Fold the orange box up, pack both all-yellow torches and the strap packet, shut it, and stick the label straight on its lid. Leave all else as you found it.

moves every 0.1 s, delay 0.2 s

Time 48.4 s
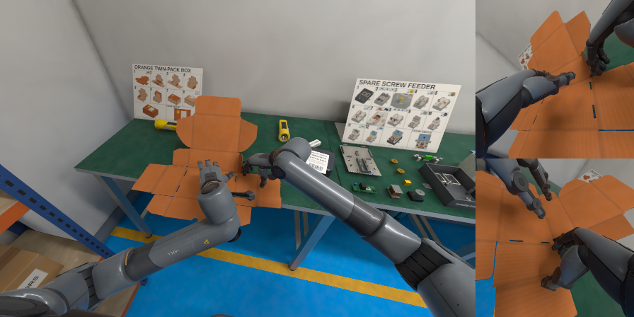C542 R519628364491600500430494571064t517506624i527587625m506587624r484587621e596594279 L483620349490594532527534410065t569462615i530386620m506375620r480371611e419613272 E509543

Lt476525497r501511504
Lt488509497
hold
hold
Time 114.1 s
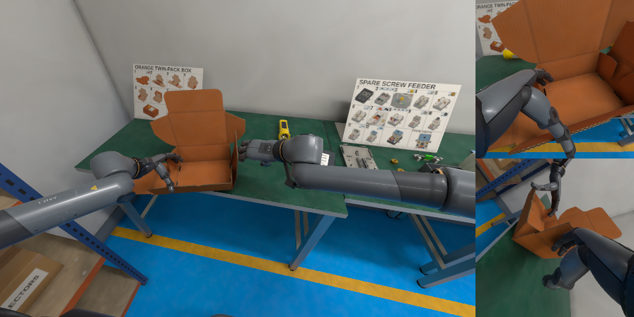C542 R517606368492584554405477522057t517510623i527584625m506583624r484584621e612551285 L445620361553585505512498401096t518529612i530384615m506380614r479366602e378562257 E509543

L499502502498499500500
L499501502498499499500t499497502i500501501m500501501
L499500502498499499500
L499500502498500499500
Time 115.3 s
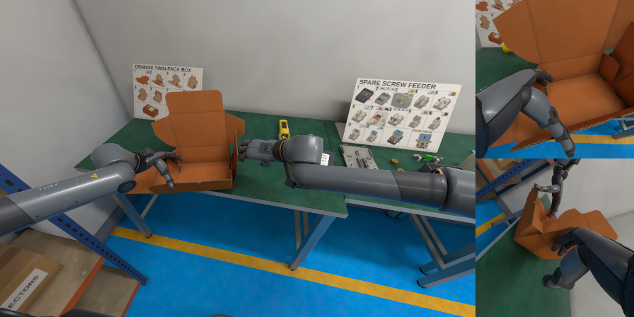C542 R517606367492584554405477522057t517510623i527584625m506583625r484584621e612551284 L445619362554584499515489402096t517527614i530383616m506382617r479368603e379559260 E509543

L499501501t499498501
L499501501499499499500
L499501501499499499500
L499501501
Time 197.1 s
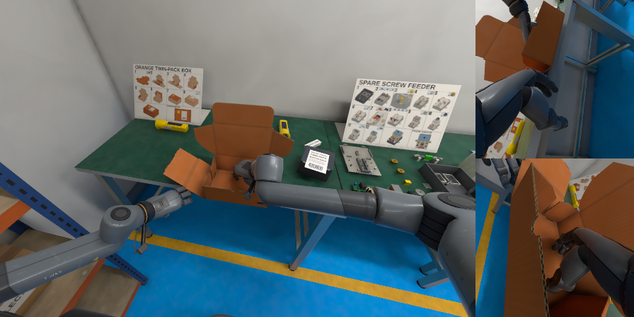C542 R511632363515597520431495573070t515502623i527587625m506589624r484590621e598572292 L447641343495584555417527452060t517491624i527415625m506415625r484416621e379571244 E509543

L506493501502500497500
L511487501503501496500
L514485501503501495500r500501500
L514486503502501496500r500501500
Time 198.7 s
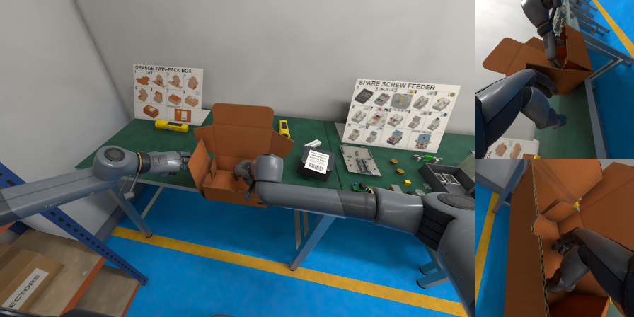C542 R511632363515597520431495572070t515502623i527588625m506589624r484590621e598572292 L452611362512584553404524484055t517489624i527417625m506417625r484416621e379554264 E509543

L520481510497513498500
L523483511496514497500
L524487513495514496500
L525492513495512496500t500500501m500501500
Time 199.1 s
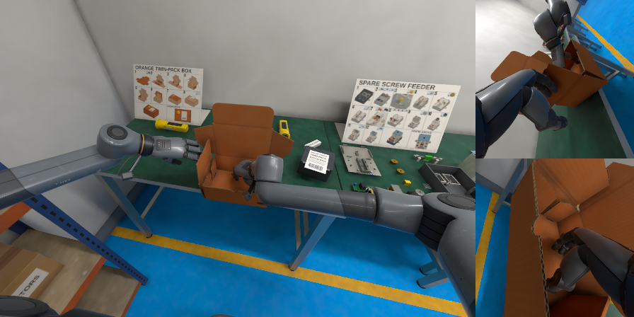C542 R511632363515597520431496573070t515502623i527588625m506589624r484590621e598572292 L461602365524585546403526502057t517490623i527417625m506415625r484416621e382557273 E509543

L527500508497507496500
L527508503499503496500
L524516501500501496500i500499500
L520521501500500497500t500502500i500495500m500499500r500498500
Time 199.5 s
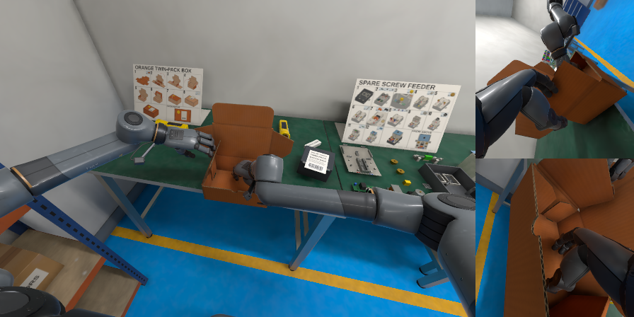C542 R511632363515597520431496573070t515502623i527588625m506589624r484590621e598572292 L474602368535585539406533513056t517490624i527420624m506416625r484416621e387564283 E509543

L513522502500499497500
L507518503500499496500t500501500i500495501r500499500
L502516503500499496500i500496501
L500514503501499498500i500497500
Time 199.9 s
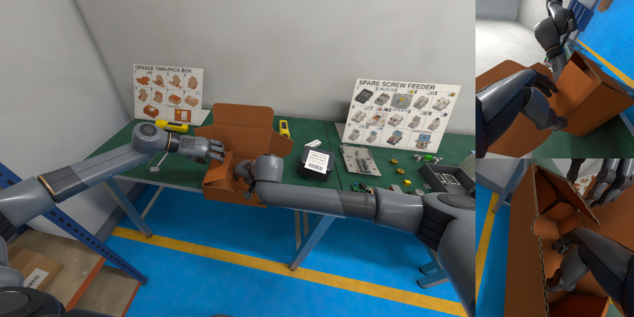C542 R511632363515597520431496573070t515502623i527588625m506589624r484590621e597572292 L479609368539583539408537512059t517491624i527416625m506415625r484415621e390572284 E509543

L500513503502499499500
L501512503503499500500t500498500m500502500r500502500
L501512503503498502500i500504500
L501512503504498503500t500496500i500505500m500505500r500505500
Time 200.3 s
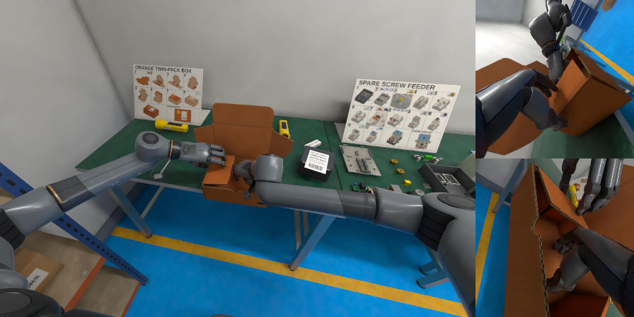C542 R511632363515597520431496572069t515503623i527588625m506589624r484590621e597572292 L479614369540581543409539512060t517490624i527412625m506416625r484416621e391576283 E509543

L502512502504499504500t500496500
L502511502504499505500i500505500
L501509503504499506500t500500499i500501500m500500499r500503500
L500509503504499506500t500496499i500503500m500501499
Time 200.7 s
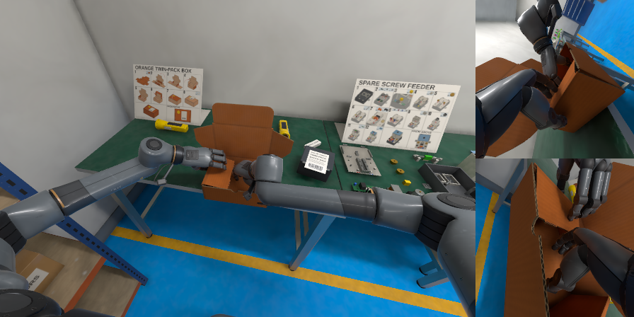C542 R511632363515597520431496572069t515503623i527588625m506589624r484590621e597572292 L480618369535581548407533512052t517487624i527416625m506420625r484420621e391576282 E509543

L500510503505499506500i500502500
L500510502505499507500t500494500i500505500m500503500r500503500
L499510503504499508500i500505500m500503500r500504500
L499509503504499507500t500496500m500503500
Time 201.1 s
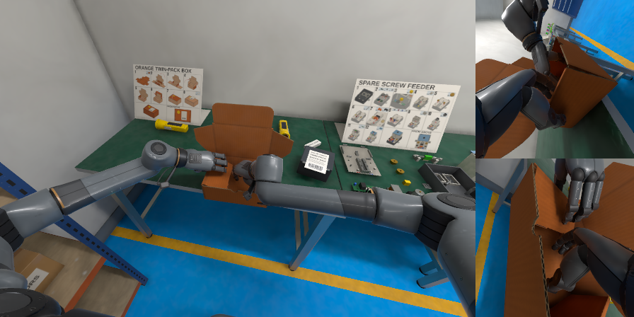C542 R511632363515597520431496572069t515503623i527588625m506589624r484590621e597572292 L479621370527580554404523513047t517483623i527417624m506421624r485422621e390574283 E509543

Lt500496500i500505500m500503500r500503500
Lm500503500r500503500
Lt500497500i500505500m500503500r500503500
Lt500495499i500505500m500503500r500503500
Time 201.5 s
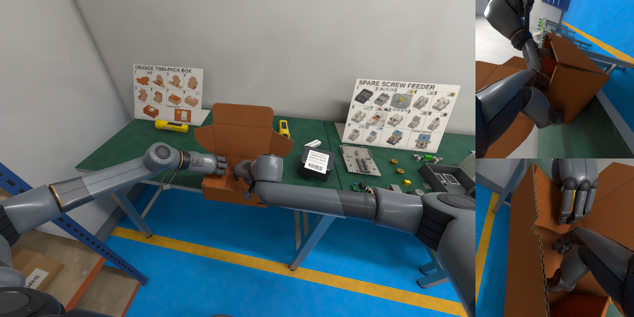C542 R511632363515597520431496572069t515503623i527588625m506589624r484590621e597572292 L479623370521579557402517513040t517480623i527420625m506425624r485427621e390572284 E509543

L499503502500500501500t500494499i500506500m500503500
L499505503503499503500t501492499i499507500m500503500r500502500
L498507503505497504500t501492499i499507499m500503500r500502500
L498509502506497504500t501491499i499508499m500503500r500502500
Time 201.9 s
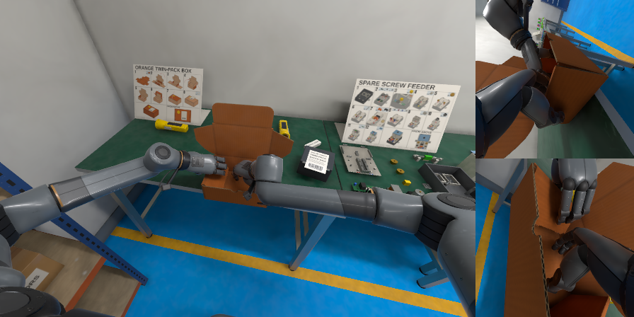C542 R511632363515597520431496572069t515503623i527588625m506589624r484590621e597572292 L479624370519579559402515513035t516477623i526423625m506429624r485430621e390572284 E509543

L498509502505498505500t501491499i499508499m500504500r500503500
L498507502503499504500t502490498m500504499r500503500
L498505502501499503500t502490498i500506499m500505499r500503500
L497505502500500502500t502489497i500506499m500505499r500503500
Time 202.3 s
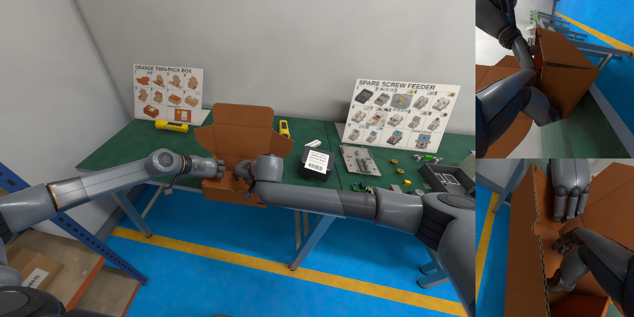C542 R511632363515597520431496573069t515503623i527588625m506589624r484590621e597572292 L477626370512575565401507510023t517471622i526430624m506433624r486433621e389569284 E509543

L497505502499500502500i500506499m500505499r500503500
L497506503499500502500t502489497i500507499m500506499
L496506503500500503500t502489497i499509498m500507498r500502500
L496504503t502488496m500507498
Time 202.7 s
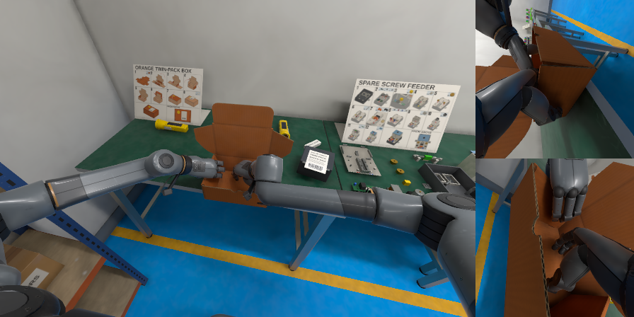C542 R511632363515597520431496573069t515503623i527588625m506589624r484590621e597572292 L476626371510575565401504510019t517468622i526431624m506434624r486436621e389568285 E509543

L497501503499500502500t502487496i499510498m500508498
L497499503t502486496r500504499
L497497503t502485495i499511497
L497497503500499501500t502484495i499512497m500509497
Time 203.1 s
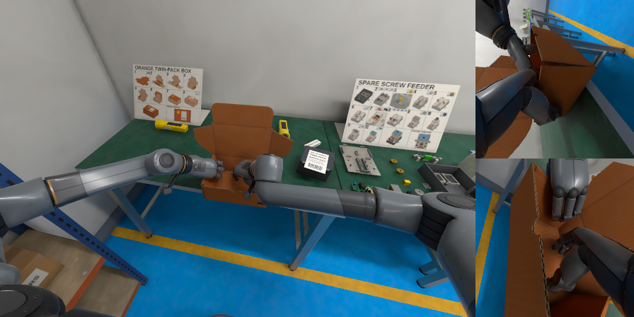C542 R511632363515597520431496572069t515503623i527588625m506589624r484590621e597572292 L476626370508575565401502511018t517467622i526431624m506434624r486437621e389566285 E509543

Lt502482494i499514497m500511497
Lt502481493i499514496r500503499
Lt502479492i499515496m500511496
hold
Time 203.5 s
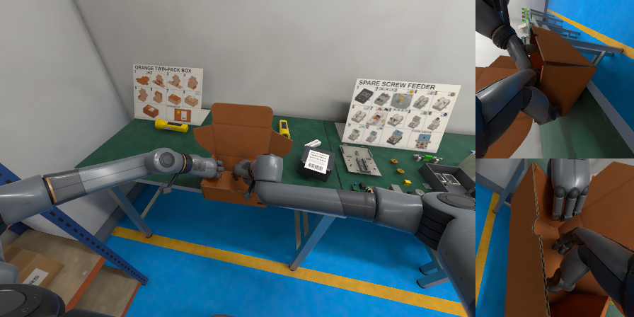C542 R511632363515597520431496572069t515504623i527589625m506589624r484590621e597572292 L476626370508576565401501510017t518467622i525432624m506435625r486438621e389565286 E509543

Lt502477491i499515495m500511495r500503499
hold
Lt502476490i499516495m500512495
Lt502474489i499517495m500512495r500504499
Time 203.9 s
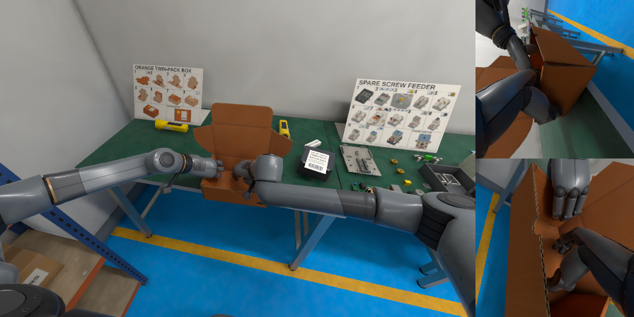C542 R511632363515597520431496572069t515504623i527589625m506589624r484590621e597572292 L476626370508576565401501510016t518467622i525433624m506436624r486439621e389565286 E509543

L499498502
Lt502474489m500512496
L500497501
L501495501t502475490m500510497r500504499
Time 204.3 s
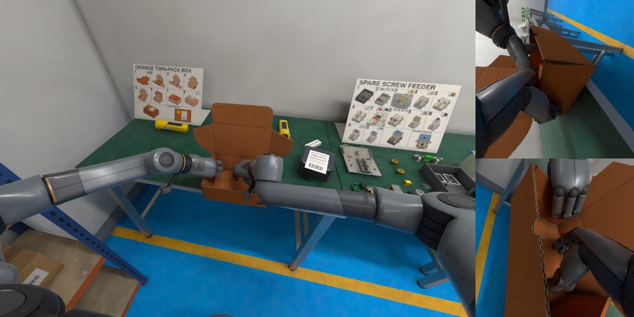C542 R511632363515597520431496572069t515503623i527588625m506589624r484590621e598572292 L475626371507575565400501510004t518462621i525442622m506441623r486440620e389565285 E509543

L502494501t502476489i499509497m500510496r500505498
L502494501t502475489m500511496
Li499510497m500512495
L501495501
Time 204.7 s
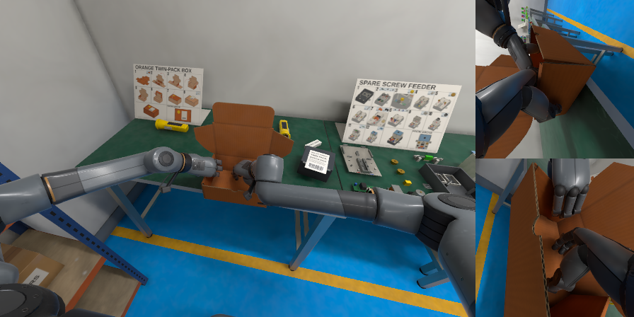C542 R511632363514597521431495572069t515503623i527588625m506589624r484590621e598572292 L475625371507576565401501510004t518462622i525442623m506441624r486440620e389564285 E509543

L501496501
hold
hold
L501501500500500501500t501476489i500507497m500510495r500504499
L501505500501500502500t500481492i500504498m500509496r500503499
